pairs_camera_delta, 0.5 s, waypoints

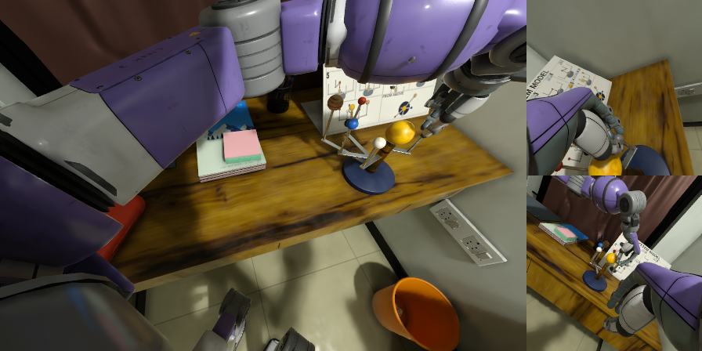R 434 123 177, -9 36 93, -33 -89 31, 14, tips 15 32 125, 21 61 126, 4 61 126, -12 62 122. L 336 -94 364, -3 56 83, -68 59 -43, 6, tips 14 -35 124, 24 -56 126, 6 -56 125, -10 -43 56. Base. Head 30 55. Camera 418, 0 -57 -82

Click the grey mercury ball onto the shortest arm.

R: position x=+0 y=+0 z=+0 grip=+1 thumb thumb_x=+0 thumb_y=+0 thumb_z=+0 middle middle_x=+0 middle_y=-1 middle_z=+0 ring ring_x=+0 ring_y=+0 ring_z=+0 | L: position x=+0 y=+3 z=+4 grip=-1 thumb thumb_x=+0 thumb_y=+1 thumb_z=+0 index index_x=+0 index_y=-1 index_z=+0 middle middle_x=+0 middle_y=-1 middle_z=+0 ring ring_x=+0 ring_y=+0 ring_z=+0 | base forward=+0 left=+0 turn_left=+0.0
